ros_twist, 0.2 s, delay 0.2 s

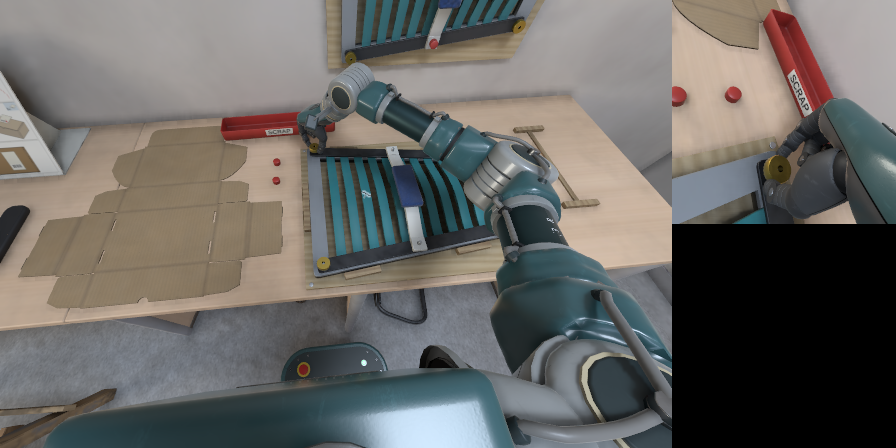R 646 -1 45, 0 0 -100, 70 71 0, 13, tips 15 26 124, 16 65 125, 6 44 73, -10 40 64, -21 40 58. Base. Head -6 60. Camera 120 -9 536, 49 -5 -87, -10 -100 0

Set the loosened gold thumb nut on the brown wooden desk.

twist: {linear: {x: -0.004, y: 0.002, z: 0.008}, angular: {x: 0.00, y: 0.00, z: 0.00}}
gripper: {position: 0.000}
thumb: {thumb_x: 0.000, thumb_y: 0.000, thumb_z: 0.000}
index: {index_x: 0.001, index_y: -0.005, index_z: -0.001}
middle: {middle_x: 0.000, middle_y: 0.000, middle_z: -0.005}
ring: {ring_x: 0.000, ring_y: 0.000, ring_z: -0.007}
little: {little_x: 0.004, little_y: 0.003, little_z: -0.008}
cmd_vel: {linear: {x: 0.000, y: 0.000}, angular: {z: 0.00}}
head: {pan: 0.00, tilt: 0.00}
